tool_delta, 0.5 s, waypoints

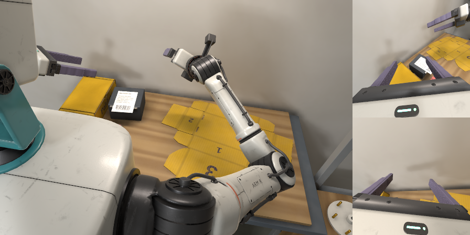R 42 498 773, -19 48 86, 86 51 -9, 128. L -288 487 715, 69 50 53, 64 -8 -76, 100. Base. Camera 1517, 3 71 71, 100 -4 0

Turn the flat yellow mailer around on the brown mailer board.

R450531507445479587500 L477663510456456430500 B500500500
